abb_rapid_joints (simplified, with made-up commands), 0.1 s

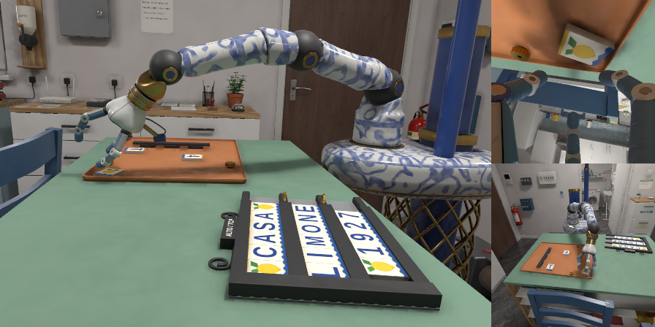R joints -31 71 -31 39 6 40 -37, 823 192 65, 64 -15 -76, 42 89 17, 75, tips 0 -45 147, 39 23 147, -40 22 147. Torso joints 544. Base. Camera 593 1081 259, -12 -96 -24, -99 12 4
MoveAbsJ [-30.7,70.6,-31.4,39.3,5.9,39.7,-36.6], v10, fine, tool0;
g_MoveTo 75.0;
Set_thumb [0.0,-45.5,146.7];
Set_index [39.3,23.0,147.1];
Set_middle [-39.6,22.5,146.9];
Set_torso [544.4];
Set_base [0.0,0.0,0.0];

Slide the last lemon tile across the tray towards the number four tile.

MoveAbsJ [-30.8,71.8,-31.4,39.3,5.8,38.8,-35.9], v80, fine, tool0;
Set_thumb [0.0,-45.7,147.2];
Set_index [39.2,23.0,147.1];
Set_middle [-39.5,22.4,147.0];
